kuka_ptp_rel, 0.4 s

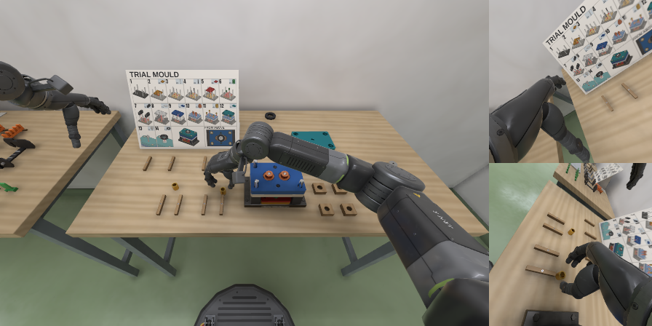R joints 69 19 -73 98 70 -64 -2, 431 74 52, 0 0 -100, 26 96 0, 40, tips 15 19 124, 24 75 126, 6 75 126, -10 41 66, -22 40 59. L joints 98 74 -83 93 79 -68 21, 520 441 204, 1 0 -100, -100 -1 -1, 96, tips 15 31 112, 21 -123 112, 4 -124 113, -13 -124 110, -29 -120 89. Torso joints 299. Base. Head 0 46. Camera 90 3 529, 67 0 -74, 0 -100 0

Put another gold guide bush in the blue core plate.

R: PTP_REL {A1 -2.43, A2 0.21, A3 -0.94, A4 -0.85, A5 -1.70, A6 2.51, A7 -1.84}
R: GRIP(39.9)
